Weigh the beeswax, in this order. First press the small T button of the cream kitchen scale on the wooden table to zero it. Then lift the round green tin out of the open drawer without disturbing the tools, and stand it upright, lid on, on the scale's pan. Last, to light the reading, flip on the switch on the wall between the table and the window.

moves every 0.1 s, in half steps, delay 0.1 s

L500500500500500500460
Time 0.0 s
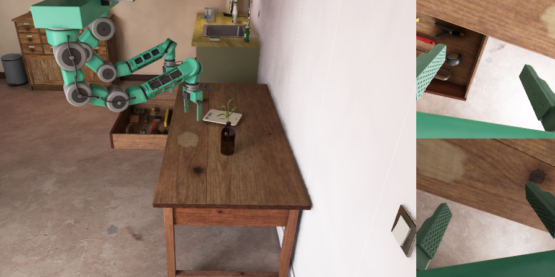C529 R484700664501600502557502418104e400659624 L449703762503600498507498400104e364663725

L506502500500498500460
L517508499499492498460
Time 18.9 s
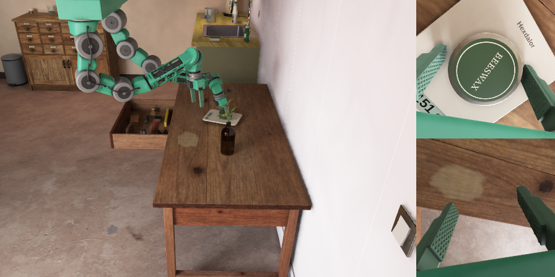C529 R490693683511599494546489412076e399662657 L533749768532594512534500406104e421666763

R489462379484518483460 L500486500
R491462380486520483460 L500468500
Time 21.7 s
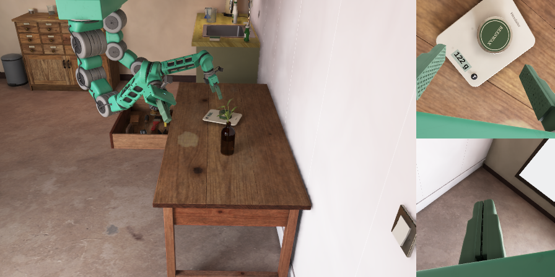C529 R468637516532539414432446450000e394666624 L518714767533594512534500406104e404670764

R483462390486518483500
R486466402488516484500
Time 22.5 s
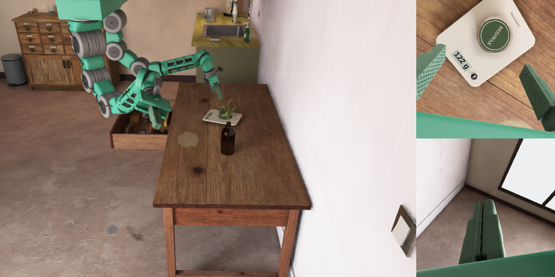C529 R463628491524526406419452466000e399662613 L518714767532594512534500406104e405670764

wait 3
B499496502
B497491506
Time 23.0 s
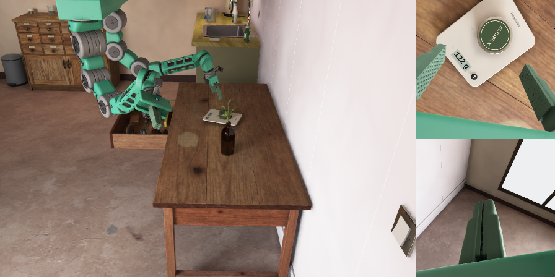C529 R464628491524526406419452466000e399662613 L518714767532594512534500406104e404670763

B495484510
B493477514
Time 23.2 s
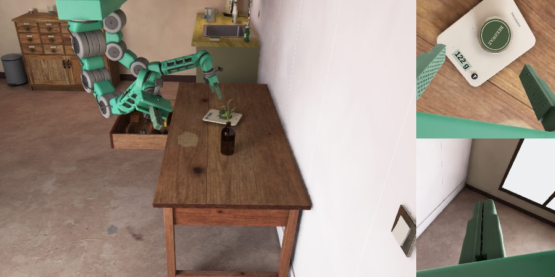C529 R465628490525526407420452465000e399662610 L517714767532594512535500406104e403670761

B491470518
B489464523
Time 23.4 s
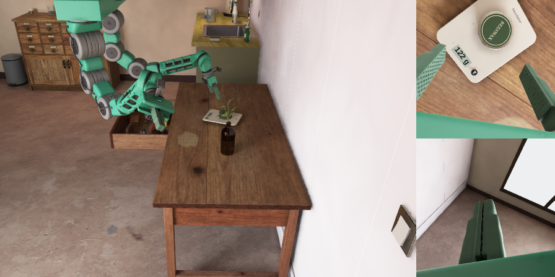C529 R467628488526526407420452464000e399662608 L515714766532594513536500407104e401670759

B487458526
B486452530
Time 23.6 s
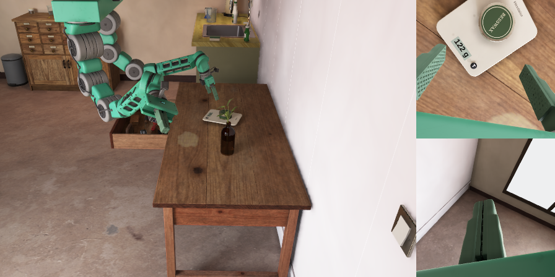C529 R471628484529526408421452462000e400662602 L511714763532594514539500408104e397670752

B485447532
B483442536
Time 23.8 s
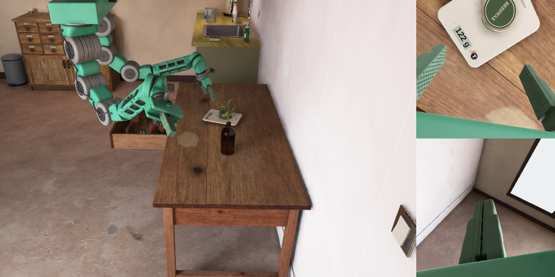C529 R479628477534526409423452458000e402662589 L504714758531594515544500410104e390670739

B482439538
B482435541
